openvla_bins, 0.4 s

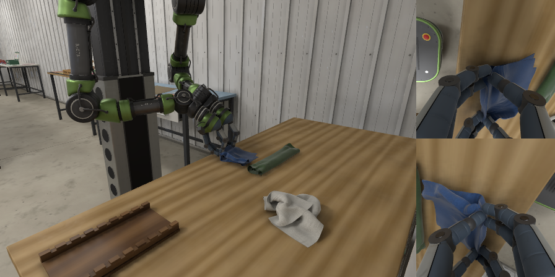R 42 50 1011, 33 92 22, -88 22 41, 0, tips 0 -9 144, 12 3 146, -12 3 146. L 92 23 1085, 30 95 13, 77 -15 -62, 0, tips 0 12 144, 12 -1 146, -12 -5 146. Base. Camera 1279, -1 -94 -34

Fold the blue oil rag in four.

126 127 128 128 128 128 0 128 126 129 128 130 128 128 130 129 126 127 129 128 128 128 0 128 130 130 128 125 129 128 126 128 128 128 128
